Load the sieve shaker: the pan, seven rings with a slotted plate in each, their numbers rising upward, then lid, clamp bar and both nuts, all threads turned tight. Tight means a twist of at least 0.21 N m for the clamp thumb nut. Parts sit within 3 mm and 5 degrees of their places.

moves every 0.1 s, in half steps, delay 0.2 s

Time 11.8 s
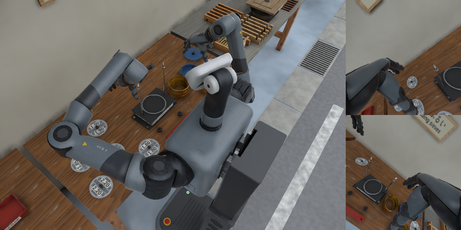C555 R531707487499600500419499559096t517487622i529606624m506607625r482607621e589733449 L451716440500600500580501440096t517513622i529394623m506393625r482393621e425666348

hold
L502500500
L506502498502500494500
L514506496502498486500
L524508494504496478500e496512492
L534510495507494470500e494512486
L544508493509492460500e492518480
L554504489509490450500e490530476
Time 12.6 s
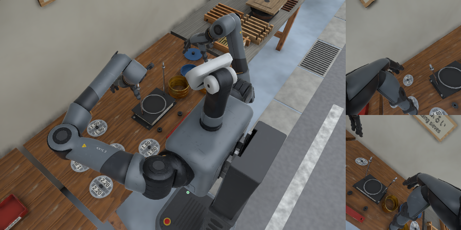C555 R531707487499600500419499559096t517487622i529606624m506607625r482607621e589733449 L455717440509600502581494442096t517513622i529394623m506393625r482393621e424668347

L558496489509486442500e489532470
L564486487511482434500e491532464
L564472487509478426500e491540458
L560456489510472418500e493542454
L552440493508466412500e493542446
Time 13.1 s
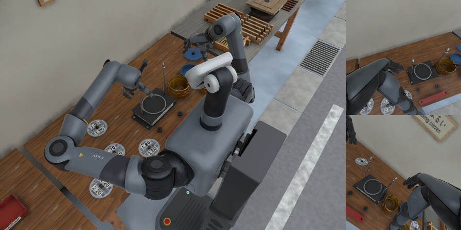C555 R531707487499600500419499559096t517487622i529606624m506607625r482607621e589732448 L472717438554583514576460449096t517513622i529394623m506393625r482393621e422675340

L538422493504462406500e497546444
L518408494500458400500e499544438
L492400496496454394500e503542436
L462396497494452388500e509544434
L432402497490450386500e513542428
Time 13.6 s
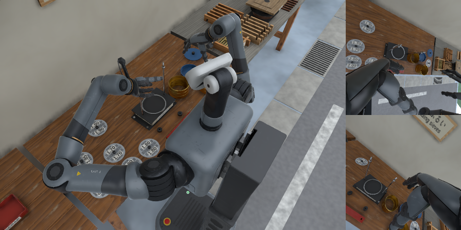C555 R531707487499600500419499559096t517487622i529606624m506607625r482607621e589733449 L485696437589517543534413465096t517513622i529394623m506393625r482393621e420686326

L402414494484448382500e517538426
L378434490480448380500e521536426
L358458483478448378500e525532426
L347482471480448380500e530526423
L347506457480448384500e534518423
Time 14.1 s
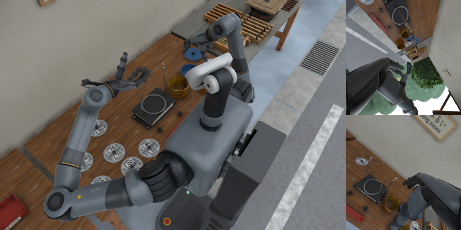C555 R531707487499600500419499559096t517487622i529606624m506607625r482607621e589733448 L462670437535451580448419473096t517513622i529394623m506393625r482393621e424696307

L355536447478448388500e538512421
L371564437474448389500
L385586430472450391500
L378584420476442390500
L370572409480432390500e529476451
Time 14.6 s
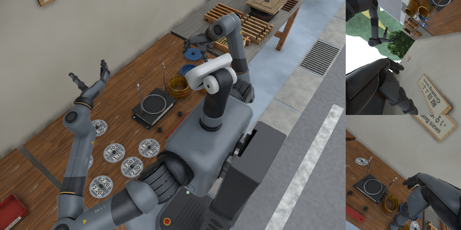C555 R531707487499600500419499559096t517487622i529606624m506607625r482607621e589733449 L423673427454475586414486450096t517513622i529394623m506393625r482393621e432698286

L384564400486428394500
L412562394490428400500
L438556397492430408500
L462548403494434418500
L482542412493438428500
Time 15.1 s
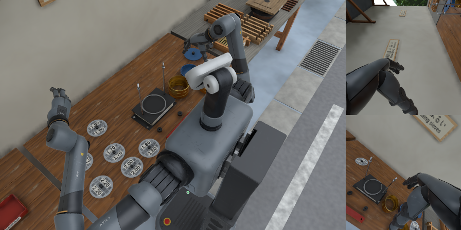C555 R531707487499600500419499559096t517487622i529606624m506607625r482607621e589733448 L388698398433562541483540410096t517513622i529394623m506393625r482393621e440690272

L496536422493442438500
L503530430493448446500
L511524440493454454500
Re500500502 L515516450493460462500e508470492
L515512460495466470500e506474496
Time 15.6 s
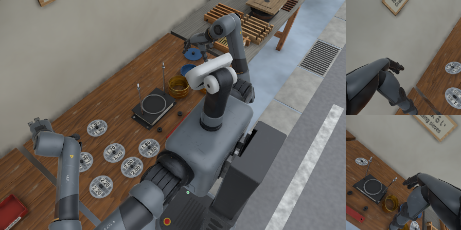C555 R531707487499600500419499559096t517487622i529606624m506607625r482607621e589733448 L385711374474596509555523420096t517513622i529394623m506393625r482393621e444681266

L513508470494474478500e504482496
L510506478494482486500e502486500
L506504486496490492500e502486500
L502502494498496496500e500496500
Le500500498
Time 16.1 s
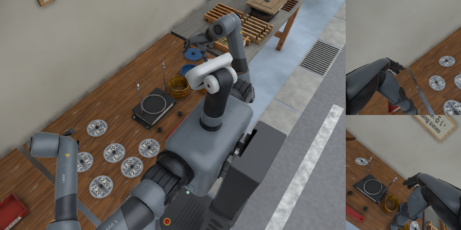C555 R531707487499600500419499559096t517487622i529606624m506607625r482607621e589732448 L389715364498600501579502439096t517513622i529394623m506393625r482393621e446676265

hold
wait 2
R498500498500498500500
R494498496500494502500
R488498494500492506500e506498500
R482498490500488508500e514496498
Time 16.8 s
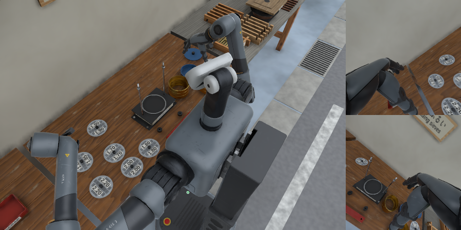C555 R531707487499600500419499559096t517487622i529606624m506607625r482607621e589732448 L390715363500600500580500441096t517513622i529394623m506393625r482393621e446675265

R478496486500484510500e514496498
R474494481500480512500e514494496
R468494475498476514500e516494494
R465492471496474518500e520494492
R465488465494472522500e522492492 L500500500
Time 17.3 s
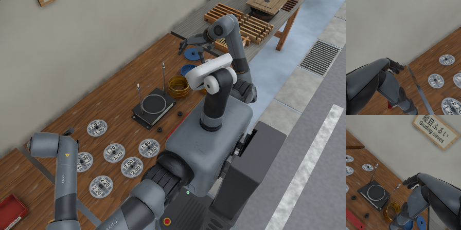C555 R526706484492600499412493548096t517487622i529606623m506607625r482607621e592732448 L390715363500600500580500441096t517513622i529394623m506393625r482393621e446675265

R465484461489472526500e524492492
R463478457485472530500e526490491
R463472455479474534500e526488489
R467466455475476536500e528486489
R471458459469478539500e530486489
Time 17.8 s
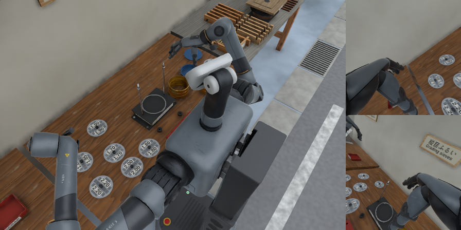C555 R516702475475596489406478527096t517487622i529606623m506607625r482607621e598729446 L390715363500600500580500441096t517513622i529394623m506393625r482393621e446675265

R475450467463484541500e530484489
R478444482457490541500e530482487
R482442500451496541500e532480487
R488444520443504541500e532478485
R489448544439512537500e532478487
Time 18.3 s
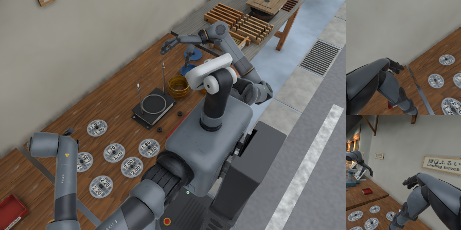C555 R506688463446571455416449520096t517487622i529606623m506607625r482607621e606724444 L389715363500600500580500441096t517513622i529394623m506393625r482393621e446675265

R491458568435520533500e528474491
R492470588435526529500e528472493
R492484604438532523500e524468498
R486498608440536515500e520464506
R476508602446536505500e514460516
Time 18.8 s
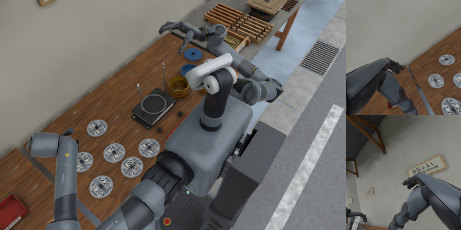C555 R503673476424517438440447560096t517487622i529606623m506607625r482607621e615716442 L390715363500600500580500441096t517513622i529394623m506393625r482393621e446675265

R464516589454534497500e503458528
R449522569464532487500e497452536
R433528541472526475500e489448544
R424534513481518464500e481442550
R422542488489512454500e479436550
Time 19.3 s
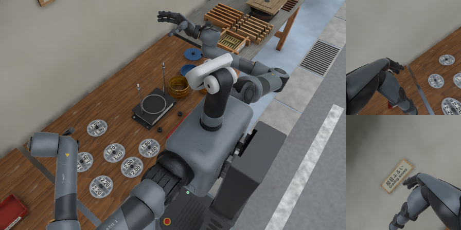C555 R496674501409491460463479590096t517487622i529606623m506607625r482607621e617705448 L390715363500600500580500441096t517513622i529394623m506393625r482393621e446675265

R431560465499506442500e475432546
R453570455511498432500e473440537
R481576458521492428500e477452528
R507568468529486433500e484468518
R524556482533482439500e488482512
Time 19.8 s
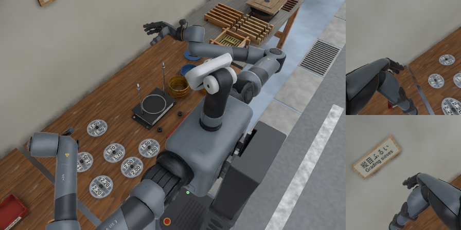C555 R477689501408526471471502596096t517487622i529606623m506607625r482607621e611688460 L389715363500600500580500441096t517513622i529394623m506393625r482393621e446675265

R536542495533478447500e494492506
R540534505531478455500e498502502
R542524509531476461500e498510500
R544518513529476465500e500512498
R544514515527476467500e500512498
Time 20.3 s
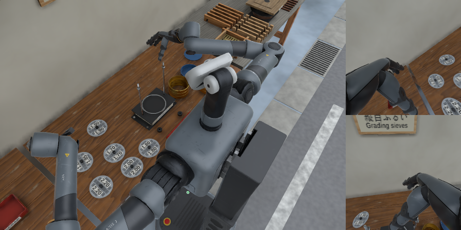C555 R484708495447581476454496589096t517487622i529606623m506607625r482607621e609685463 L390715363500600500580500441096t517513622i529394623m506393625r482393621e446675265

R542514515523478470500e502516496
R540510513519478474500e502514496
R538510513516480476500e502512496
R534508511514482476500e502508498
R530506511512484480500e500510498
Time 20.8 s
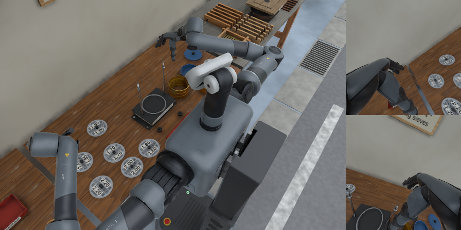C555 R496712499477597489434493575096t517487622i529606623m506607625r482607621e609689462 L390715363500600500580500441096t517513622i529394623m506393625r482393621e446675265

R528506509510484482500e500510498
R524504506508486486500e500506498
R520502504506490488500e500506498
R514502502504492492500e500506498
R510502502502494494500e498506500
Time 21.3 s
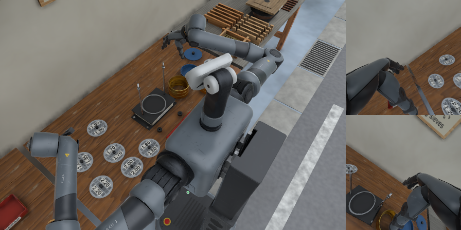C555 R505714502495600498422498563096t517487622i529606623m506607625r482607621e610692461 L389715363500600500580500441096t517513622i529394623m506393625r482393621e446675265

Re500502500
hold
hold
hold
B500500498
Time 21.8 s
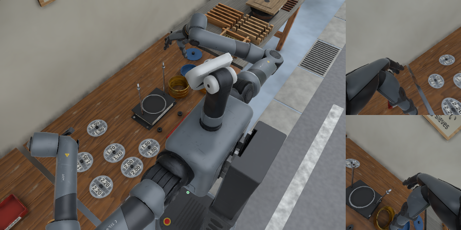C555 R508715503500600500420500559096t517487622i529606623m506607625r482607621e610693461 L389715363500600500580500441096t517513622i529394623m506393625r482393621e446675265

B500500493
B500500485
B500500477
R504500500 L502498502 B500500470
B500500464
L502500502 B500500458
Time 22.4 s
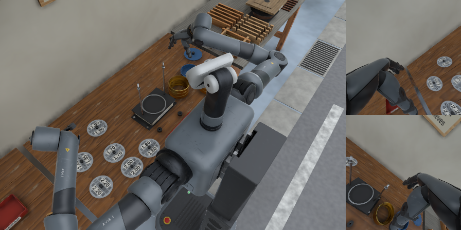C555 R515715504500600500423500563096t517487622i529606623m506607625r482607621e614693458 L390715371500600500577500437096t517513622i529394623m506393625r482393621e443675269

B500500453
B500500447
R502500502 B500500441
B500500436
R502500500 L502498502 B500500432
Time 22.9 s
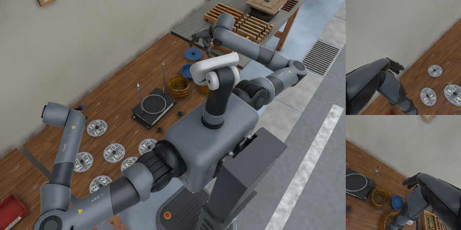C555 R543715507500600500435500576096t517487622i529606623m506607625r482607621e630693445 L396715398500600500565500424096t517513622i529394623m506393625r482393621e430675287

B500500428
L500500500 B500500424
B500500421
R502500498 B500500419
B500500417
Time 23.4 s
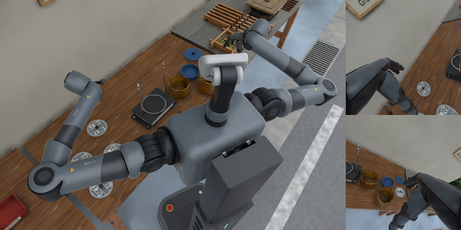C555 R584715501500600500458500591096t517487622i529606623m506607625r482607621e651693418 L414715435500600500542500409096t517513622i529394623m506393625r482393621e417675319

L502500500 B500500416
R500500500 B500500415
B500500416
B500500416
B500500418
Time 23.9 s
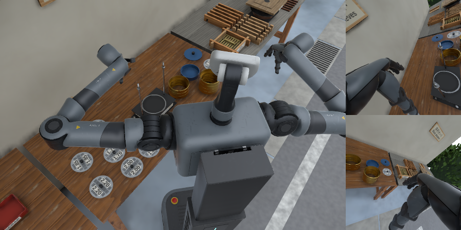C555 R625715483500600500485500599096t517487622i529606623m506607625r482607621e667693381 L442715468500600500515500401096t517513622i529394623m506393625r482393621e413675359

B500500419
B500500422
B500500425
B500500430
B500500434
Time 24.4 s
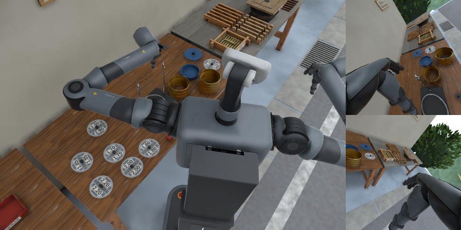C555 R664715449500600500519500598096t517487622i529606623m506607625r482607621e670693342 L487715495500600500481500402096t517513622i529394623m506393625r482393621e421675399

L498500500 B500500439
B500500444
B500500449
R498500502 L498500500 B500500455
B500500461
